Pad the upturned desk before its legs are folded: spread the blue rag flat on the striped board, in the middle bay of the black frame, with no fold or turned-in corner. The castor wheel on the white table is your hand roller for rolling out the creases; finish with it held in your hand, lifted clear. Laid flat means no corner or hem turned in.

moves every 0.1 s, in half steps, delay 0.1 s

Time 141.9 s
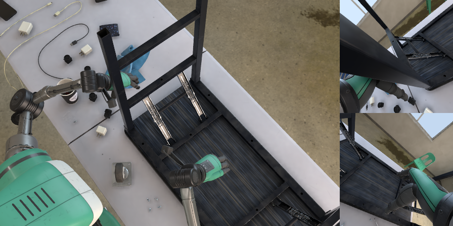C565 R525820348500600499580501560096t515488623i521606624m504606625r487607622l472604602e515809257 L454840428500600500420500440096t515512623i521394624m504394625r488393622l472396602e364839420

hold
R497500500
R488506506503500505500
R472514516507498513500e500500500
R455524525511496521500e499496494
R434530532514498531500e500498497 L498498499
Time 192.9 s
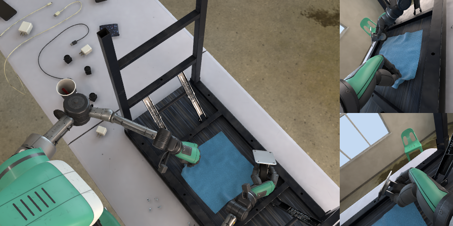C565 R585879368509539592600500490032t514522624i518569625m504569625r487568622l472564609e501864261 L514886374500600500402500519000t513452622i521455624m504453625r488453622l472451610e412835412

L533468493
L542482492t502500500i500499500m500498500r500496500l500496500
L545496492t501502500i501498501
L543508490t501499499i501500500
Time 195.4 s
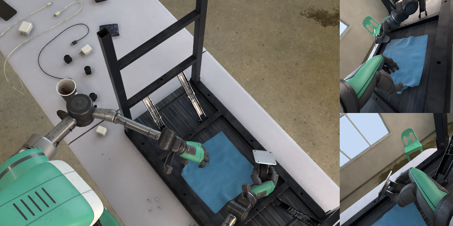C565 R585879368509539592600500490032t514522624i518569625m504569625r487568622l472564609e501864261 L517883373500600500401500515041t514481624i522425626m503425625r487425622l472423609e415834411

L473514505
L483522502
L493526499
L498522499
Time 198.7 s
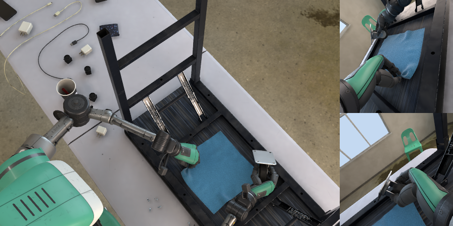C565 R585879368509539592600500490032t514522624i518569625m504569625r487568622l472564609e501864261 L513890373500600500401500515001t515463625i521446626m504447626r487447622l472446609e411837412

Lt500496499i500504499m500502499
Lt502477491i499515495m500507496
Lt505460478i497524489m501512493
Lt508449467i496530484m502516491
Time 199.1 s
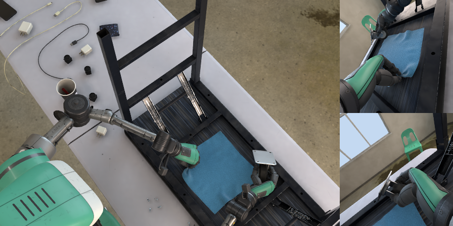C565 R585879368509539592600500490032t514522624i518569625m504569625r487568622l472564609e501864261 L514890373500600500401500515000t515462626i522448626m504448626r487453622l472451609e412837412

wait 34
Lt508450467
hold
hold
hold
hold
hold
hold
hold
hold
hold
hold
hold
hold
hold
hold
L502500501
L504490501
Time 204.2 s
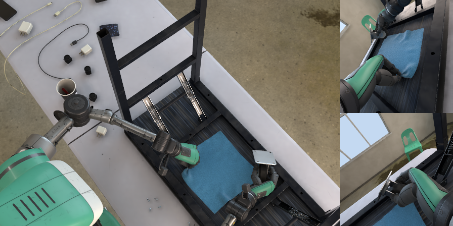C565 R585879368509539592600500490032t514522624i518569625m504569625r487568622l472564609e501864261 L514890373500600500401500515000t514461625i521448626m503449626r487453622l472451609e412837412

L508474499
L512462497
L519460495
L528466494
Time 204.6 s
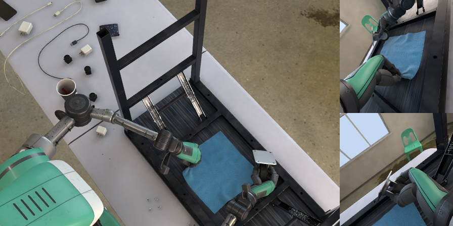C565 R585879368509539592600500490032t514522624i518569625m504569625r487568622l472564609e502864261 L515885373499600500401499515000t514461625i521448626m503449626r487453622l472451609e413835411

L538480494
L546494493
L547506491e539494470
L542514492
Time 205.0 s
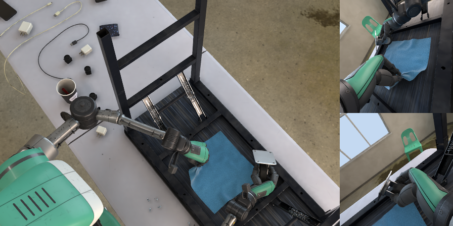C565 R585879368509539592600500490032t514522624i518569625m504569625r487568622l472564609e501864261 L523881372499600500401499515000t514461625i521448626m503449626r487453622l472451609e420833407

L532522495501500498500
L521530496
L514528498
L508520499
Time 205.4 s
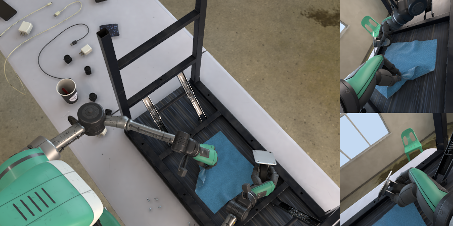C565 R585879368509539592600500490032t514522624i518569625m504569625r487568622l472564609e501864261 L530886370499600500401499515000t514461625i521448626m503449626r487453622l472451609e426834401

L504510498
hold
hold
hold
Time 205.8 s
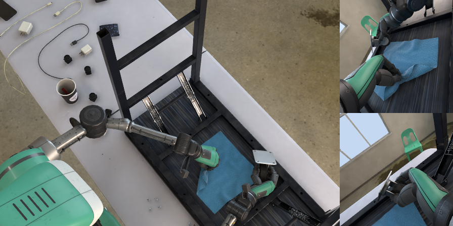C565 R585879368509539592600500490032t514522624i518569625m504569625r487568622l472564609e501864261 L532888370499600500401499515000t514461625i521448626m503449626r487453622l472451609e427836400

L494490501
L489478501
L485466503
L479460504
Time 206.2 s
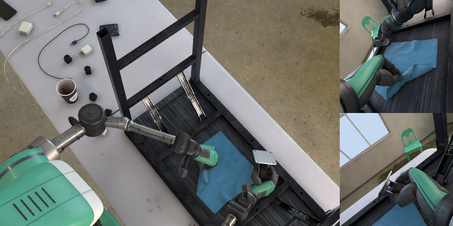C565 R585879368509539592600500490032t514522624i518569625m504569625r487568622l472564609e501864261 L530885370500600500401500515000t514461625i521448626m503449626r487453622l472451609e426835401

L475460503
L471464505
L466472504
L464482504
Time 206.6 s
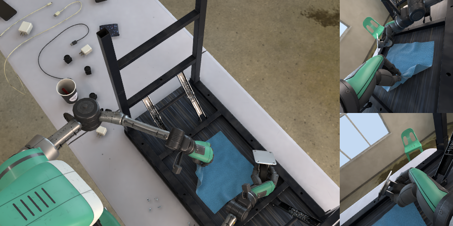C565 R585879368509539592600500490032t514522624i518569625m504569625r487568622l472564609e501864261 L525878372500600500401500515000t514461625i521448626m503449626r487453622l472451609e422832405

L468488505e474490520
L476492504
hold
L496500499
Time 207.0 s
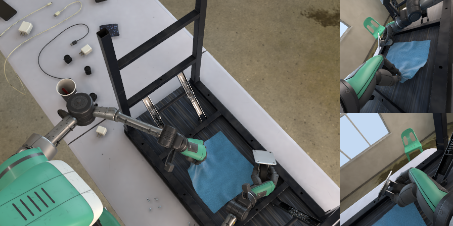C565 R585879368509539592600500490032t514522624i518569625m504569625r487568622l472564609e501864261 L519875372500600500401500515000t514461625i521448626m503449626r487453622l472451609e417830410

hold
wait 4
L501506498
L501514498
L504522498498500499500
